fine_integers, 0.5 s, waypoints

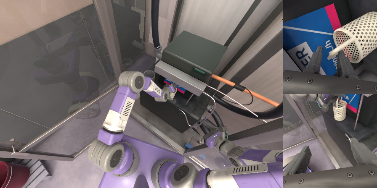R 324 -242 215, 58 60 -56, 71 -70 -1, 94. L 629 -49 139, 83 -31 -46, -17 64 -74, 36. Camera 35 21 916, 49 16 -86, 32 -95 0
32439,-24200,21464,-22922,-9571,-12191,9400,62920,-4853,13950,-6792,20500,-8199,3555

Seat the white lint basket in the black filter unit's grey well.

32436,-24197,21465,-22919,-9573,-12192,9400,63059,-4873,13884,-6730,20426,-8186,755
